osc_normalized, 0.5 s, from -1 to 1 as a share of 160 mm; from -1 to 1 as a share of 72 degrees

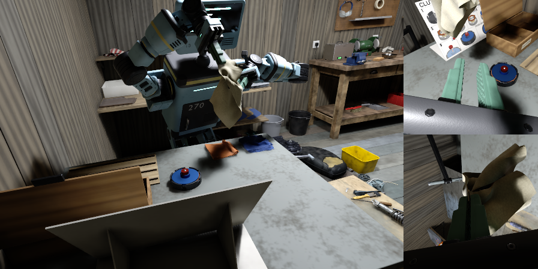R 587 -161 449, 67 7 -74, -74 -8 -67, 3. L 469 -18 318, 57 -77 -28, -82 -50 -29, 18. Base. Camera 1261 -553 558, -83 38 -42, 44 89 -7

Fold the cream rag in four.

[0.003, 0.000, -0.001, 0.000, 0.000, 0.000, 1.00, 0.122, -0.216, 0.070, -0.211, 0.130, 0.035, 0.67, 0.000, 0.000, 0.000]
